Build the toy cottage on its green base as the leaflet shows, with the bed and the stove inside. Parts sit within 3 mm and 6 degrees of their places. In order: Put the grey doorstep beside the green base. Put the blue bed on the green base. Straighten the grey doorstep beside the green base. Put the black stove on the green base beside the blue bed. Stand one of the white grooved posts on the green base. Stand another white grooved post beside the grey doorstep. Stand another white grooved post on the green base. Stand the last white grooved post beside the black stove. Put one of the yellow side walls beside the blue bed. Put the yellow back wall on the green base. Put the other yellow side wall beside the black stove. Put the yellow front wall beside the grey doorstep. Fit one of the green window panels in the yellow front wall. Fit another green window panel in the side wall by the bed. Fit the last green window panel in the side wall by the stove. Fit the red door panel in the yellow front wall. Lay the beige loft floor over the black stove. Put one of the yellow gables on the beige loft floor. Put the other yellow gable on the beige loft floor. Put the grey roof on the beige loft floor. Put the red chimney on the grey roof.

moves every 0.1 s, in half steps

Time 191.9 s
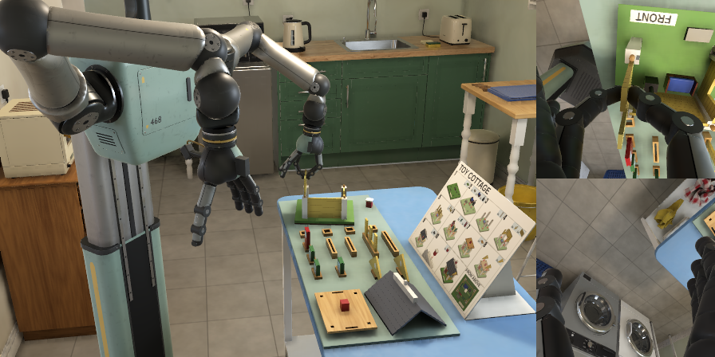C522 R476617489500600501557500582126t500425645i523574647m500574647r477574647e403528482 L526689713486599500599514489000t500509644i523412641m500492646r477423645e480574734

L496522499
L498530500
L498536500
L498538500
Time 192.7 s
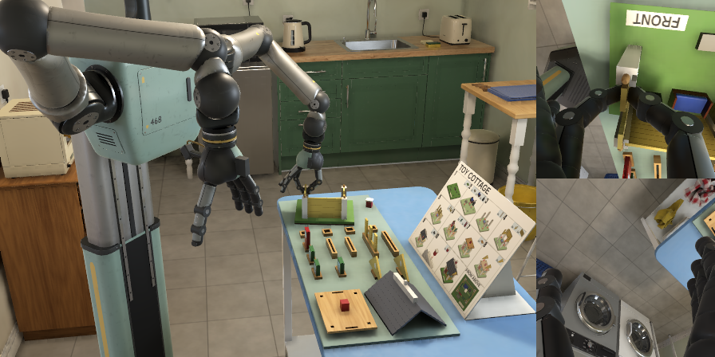C522 R476617489500600501557500582126t500425645i523574647m500574647r477574647e403528482 L526704713486599500598514489000t500509644i523412641m500492646r477423645e489577731

L498512500
L498504500
Le498508500
L496498499
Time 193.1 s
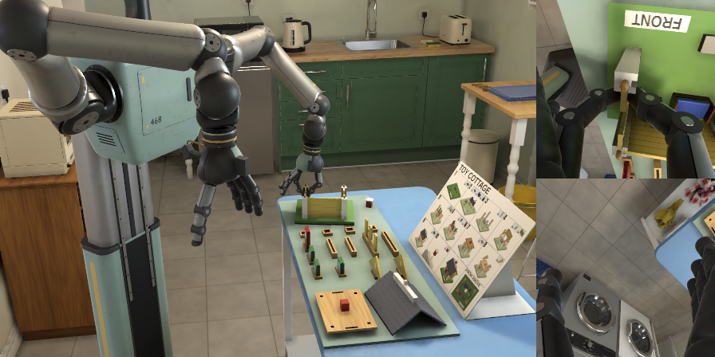C522 R476617489500600501557500582126t500425645i523574647m500574647r477574647e403528482 L526706714486599500598514490000t500509644i523412641m500492646r477423645e490578731

hold
Lt500491496m500514494
Lt500497499m500505498
L498500500t500501500i500499500m500499500
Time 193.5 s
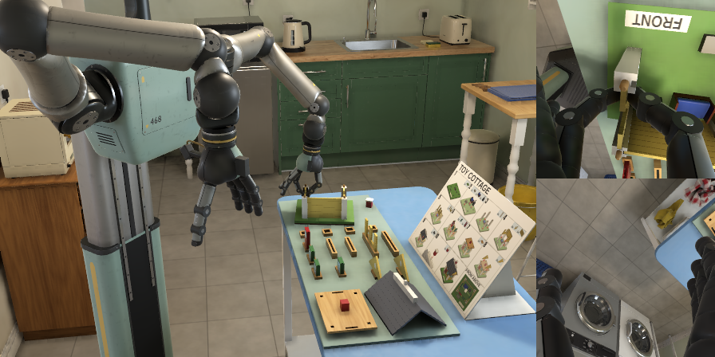C522 R476617489500600501557500582126t500425645i523574647m500574647r477574647e403528482 L526706713486599500599514490001t500510644i523412641m500492646r477423645e490578731

hold
L498498500t500501500
L498496500t500501500m500500499
L498492500t500503500i500501501m500497500
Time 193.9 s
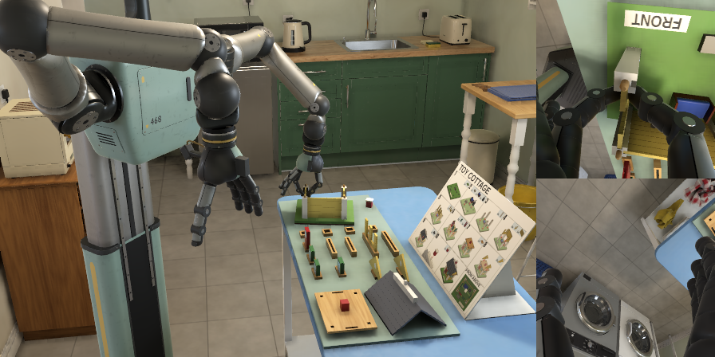C522 R476617489500600501557500582126t500425645i523574647m500574647r477574647e403528482 L526706714486599500598514490003t500512645i523412640m500490646r477423645e490578731

L496482499t500508500i500496497m500492500r500492496
L498470498t500510500i500491493m500491500r500486492
L499458496t500507500i500493495m500493500r500486492
L506452489i500487490r500487492
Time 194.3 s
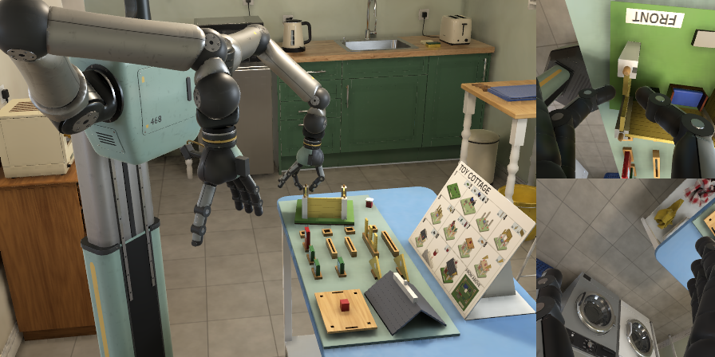C522 R476617489500600500557500582126t500425645i523574647m500574647r477574647e403528482 L526699713486599500599513489020t500520645i523408638m500482646r477410638e486577732

L524464463500496500500r500490493
L545482434500492500500i500493494r500492494
L563492411500492500500i500496497r500493495e572522469
L573494398500490500500
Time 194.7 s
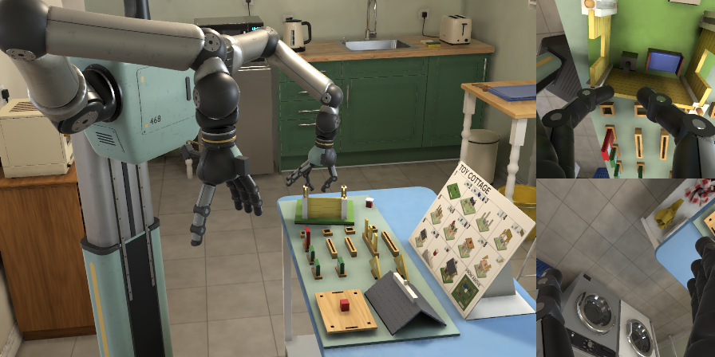C522 R476617489500600501557500582126t500425645i523574647m500574647r477574647e403528482 L538695698487599500599513495021t500520645i523399631m500481646r477399631e495578729

L573496394502490498500r500497497
L572498392502490498500
L572500392500490498500i500499499
L574502392500490498500r500496496
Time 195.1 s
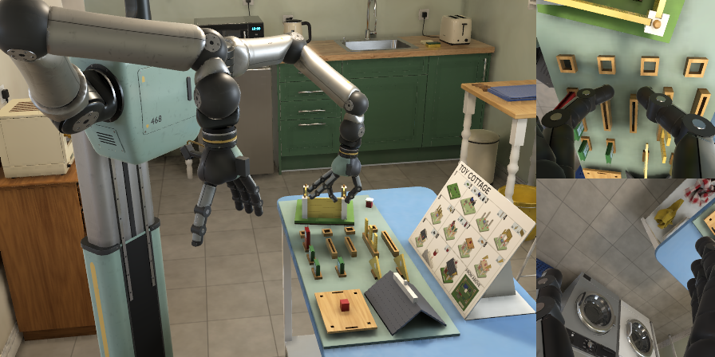C522 R476617489500600500557500582126t500425645i523574647m500574647r477574647e403528482 L555696674488599500599512503021t500520645i523398629m500481646r477401633e515581716

L571506398500490498500r500496496
L570508402500490498500r500496496e577512411
L558508414500492498500r500496496e564506415
L547508431500494498500r500496496e548508427
